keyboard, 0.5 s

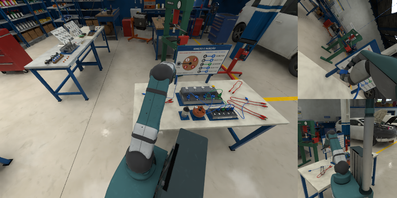R 216 566 851, 27 89 36, 13 -41 90, 5, tips 17 33 124, 16 61 125, 6 46 62. Base. Head -65 46. Camera 1626, 0 72 69, 100 0 0

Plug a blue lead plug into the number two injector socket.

> d107 f25 s46 k7 e3 l7 x5 thumb 0 2 0 index 0 -1 0
